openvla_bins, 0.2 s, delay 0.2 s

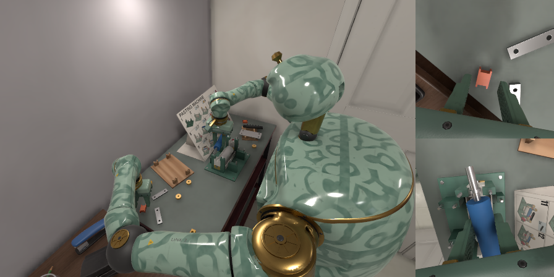R 54 23 899, 3 79 61, -93 -21 31, 29. L -267 263 778, 4 79 61, 100 -6 2, 41. Base. Camera 1514, -3 -79 -61

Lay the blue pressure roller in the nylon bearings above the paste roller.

132 138 137 129 132 131 50 128 128 128 128 128 128 94 128 128 128
